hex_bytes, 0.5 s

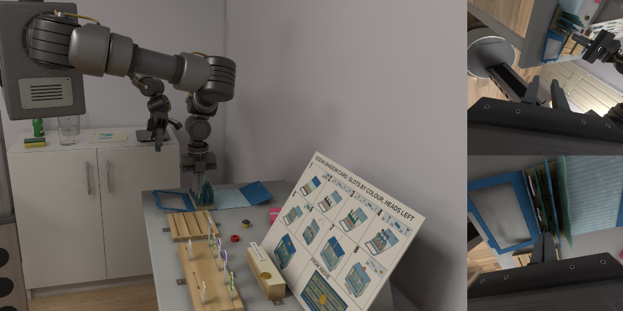R -107 541 1342, 0 100 0, 96 0 27, 2. L -269 463 1575, 10 56 -82, 32 -80 -51, 24. Base. Camera 602, 0 30 95, 100 -1 0

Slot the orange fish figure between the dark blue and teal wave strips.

805801840800800800FFF800800800800800800C7B800800800
